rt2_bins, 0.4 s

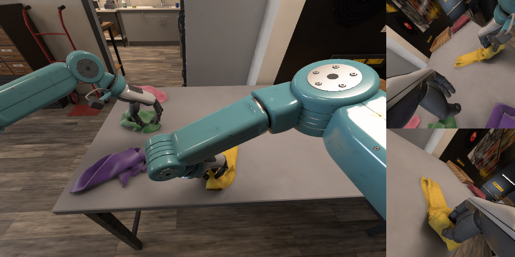R 427 -54 868, 6 -11 -99, 44 -89 12, 9, tips 15 34 125, 21 59 125, 4 58 126. L 572 147 953, 0 0 -100, -46 89 0, 26, tips 15 -26 124, 21 -67 125, 4 -67 125. Base. Head 0 43. Camera 188 0 1279, 73 0 -68, 0 -100 0

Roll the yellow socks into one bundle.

0 131 122 135 168 147 146 240 128 128 128 128 128 128 128 128 128 128 128 128 128 128 128 186 128 128 128 128 128 128 128 128 128 128 128 128 128 128
